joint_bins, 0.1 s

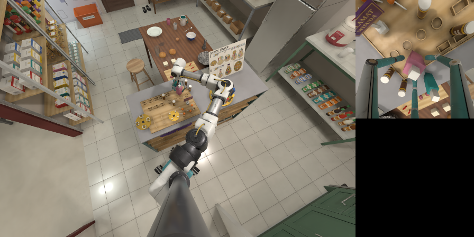R joints 74 84 -79 99 87 -84 16, 465 -589 80, 0 1 -100, 100 -2 0, 67, tips 0 -40 199, 35 20 199, -34 20 200. Torso joints 402. Base. Head -50 68. Camera 25 -56 1041, 24 -28 -93, -76 -65 0

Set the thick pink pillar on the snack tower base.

128 128 128 128 128 128 128 88 128 131 128 126 127 128 130 127 128 128 128 128 128 128 128
